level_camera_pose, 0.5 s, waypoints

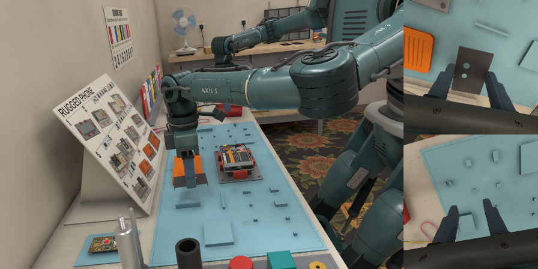R 60 315 1104, 0 100 0, 3 0 -100, 40. L -59 344 653, 0 100 -1, 12 -1 -99, 51. Base. Camera 408, -3 35 94, 100 9 0
R515579526500600500503500400040 L485586413500600499512499401051 B500500500

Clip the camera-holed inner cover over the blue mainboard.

R515579526500600499503499400040 L506586452500600500505500400048
